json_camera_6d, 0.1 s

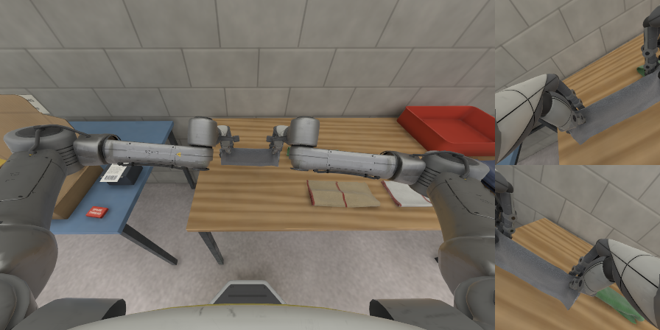R 108 -66 679, -14 56 82, -1 -83 56, 3, tips 16 38 135, 27 56 136, 5 59 136, -11 49 130. L -75 -67 681, 15 56 82, -2 83 -56, 5, tips 17 -39 135, 25 -60 136, 7 -61 135, -11 -55 130. Base. Head 0 49. Camera 644, 0 -66 -75
{"right": {"position": [0.108, -0.066, 0.679], "rotation": [-0.990, -0.069, -0.125, -0.013, -0.827, 0.562], "gripper": 0.003, "thumb": [0.016, 0.038, 0.135], "index": [0.027, 0.056, 0.136], "middle": [0.005, 0.059, 0.136], "ring": [-0.011, 0.049, 0.130]}, "left": {"position": [-0.075, -0.067, 0.681], "rotation": [0.989, -0.070, -0.132, -0.017, 0.826, -0.563], "gripper": 0.005, "thumb": [0.017, -0.039, 0.135], "index": [0.025, -0.060, 0.136], "middle": [0.007, -0.061, 0.135], "ring": [-0.011, -0.055, 0.130]}, "base": [0.000, 0.000, 0.000], "head": [0.001, 0.848]}

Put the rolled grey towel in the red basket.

{"right": {"position": [0.106, -0.080, 0.669], "rotation": [-0.990, -0.073, -0.123, -0.011, -0.820, 0.572], "gripper": 0.000, "thumb": [0.022, 0.076, 0.117], "index": [0.019, 0.033, 0.126], "middle": [0.005, 0.046, 0.130], "ring": [-0.011, 0.049, 0.130]}, "left": {"position": [-0.078, -0.080, 0.671], "rotation": [0.989, -0.067, -0.133, -0.021, 0.820, -0.571], "gripper": 0.000, "thumb": [0.022, -0.076, 0.117], "index": [0.021, -0.036, 0.126], "middle": [0.006, -0.050, 0.130], "ring": [-0.011, -0.052, 0.129]}, "base": [0.000, 0.000, 0.000], "head": [0.000, 0.848]}
